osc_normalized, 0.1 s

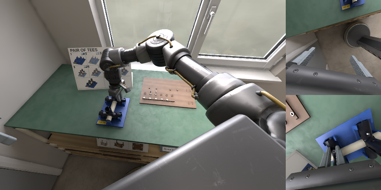R 587 -88 78, 0 0 -100, -68 73 0, 15. L 421 290 333, 0 0 -100, -87 -50 0, 110. Base. Camera 120 -33 655, 57 -27 -77, -43 -90 0

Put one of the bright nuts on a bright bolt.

[0.009, 0.003, -0.001, 0.000, 0.000, 0.366, 0.73, 0.000, 0.000, 0.000, 0.000, 0.000, 0.000, -1.00, 0.000, 0.000, 0.000]
